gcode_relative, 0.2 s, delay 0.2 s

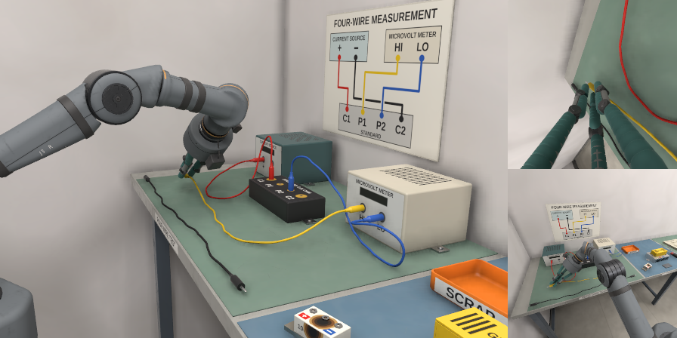R 693 110 46, 34 70 -63, 64 -67 -39, 14. Base. Camera -175 -633 333, 82 51 -24, 53 -85 0

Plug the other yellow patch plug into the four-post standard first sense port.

G91 G1 X-0.5 Y-0.3 Z0.1 A0.0 B0.0 C0.0 S0.2
